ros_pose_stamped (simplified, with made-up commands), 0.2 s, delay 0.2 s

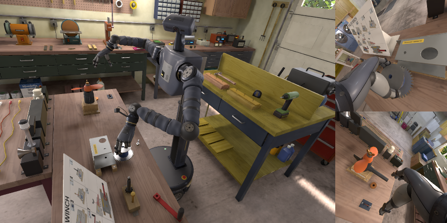R 446 -440 293, -1 0 -100, 100 -1 -1, 96, tips 15 -12 123, 21 106 124, 4 106 125, -13 107 122, -28 104 102. L 492 292 92, 0 0 -100, -71 -70 0, 69, tips 15 -3 124, 24 -91 125, 6 -82 125, -10 -43 56, -22 -42 51. Base. Camera 678 1021 821, -43 -73 -54, -89 45 11
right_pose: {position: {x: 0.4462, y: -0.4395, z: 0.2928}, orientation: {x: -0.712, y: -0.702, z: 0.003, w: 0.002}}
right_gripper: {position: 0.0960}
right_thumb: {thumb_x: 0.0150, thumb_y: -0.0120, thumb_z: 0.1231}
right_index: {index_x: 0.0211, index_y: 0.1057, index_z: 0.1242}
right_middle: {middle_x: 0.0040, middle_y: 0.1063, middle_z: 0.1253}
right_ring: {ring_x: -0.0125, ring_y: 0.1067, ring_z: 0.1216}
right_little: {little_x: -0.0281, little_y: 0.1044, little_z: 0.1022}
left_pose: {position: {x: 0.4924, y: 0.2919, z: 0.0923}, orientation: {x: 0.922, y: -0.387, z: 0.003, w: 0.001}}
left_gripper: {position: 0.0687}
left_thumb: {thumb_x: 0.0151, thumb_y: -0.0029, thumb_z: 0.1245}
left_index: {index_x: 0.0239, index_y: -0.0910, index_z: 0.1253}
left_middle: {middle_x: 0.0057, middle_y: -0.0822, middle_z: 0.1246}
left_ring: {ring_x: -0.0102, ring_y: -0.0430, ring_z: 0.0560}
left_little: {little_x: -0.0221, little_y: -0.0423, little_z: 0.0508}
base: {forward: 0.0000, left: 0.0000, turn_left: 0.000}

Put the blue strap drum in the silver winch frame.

right_pose: {position: {x: 0.4455, y: -0.4400, z: 0.2929}, orientation: {x: -0.712, y: -0.702, z: 0.002, w: 0.002}}
right_thumb: {thumb_x: 0.0149, thumb_y: -0.0120, thumb_z: 0.1231}
left_pose: {position: {x: 0.5080, y: 0.2881, z: 0.0854}, orientation: {x: 0.924, y: -0.383, z: 0.014, w: 0.007}}
left_gripper: {position: 0.0541}
left_thumb: {thumb_x: 0.0170, thumb_y: -0.0381, thumb_z: 0.1213}
left_index: {index_x: 0.0220, index_y: -0.0739, index_z: 0.1254}
left_middle: {middle_x: 0.0060, middle_y: -0.0668, middle_z: 0.1213}
left_ring: {ring_x: -0.0106, ring_y: -0.0425, ring_z: 0.0558}
left_little: {little_x: -0.0217, little_y: -0.0423, little_z: 0.0507}
